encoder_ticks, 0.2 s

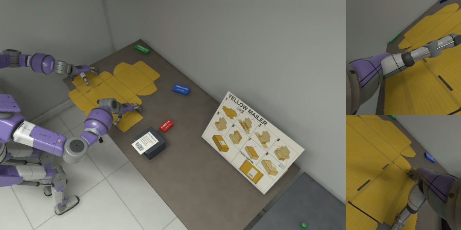R joints 74 51 -61 92 45 -59 32, 566 -253 804, -9 -7 -99, 98 15 -10, 96, tips 15 -36 107, 22 129 107, 4 132 108, -13 131 104. L joints 69 40 -65 104 14 -72 66, 554 147 806, 11 6 -99, -99 -7 -11, 92, tips 123 -3 33, 22 -109 123, 4 -112 123, -12 -107 122. Torso joints 421. Base. Camera 206 -1082 2026, 38 45 -81, 76 -65 0
2894,2625,1349,3098,2565,1379,2414,96,15,-36,107,22,129,107,4,132,108,-13,131,104,2838,2500,1309,3237,2207,1223,2799,92,123,-3,33,22,-109,123,4,-112,123,-12,-107,122,421,0,0,2048

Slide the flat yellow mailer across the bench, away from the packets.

2879,2648,1332,3180,2524,1347,2499,96,15,-36,106,23,128,108,5,130,109,-13,131,104,2822,2551,1310,3281,2221,1244,2788,86,122,-1,31,20,-101,126,4,-107,125,-12,-107,122,421,0,0,2048
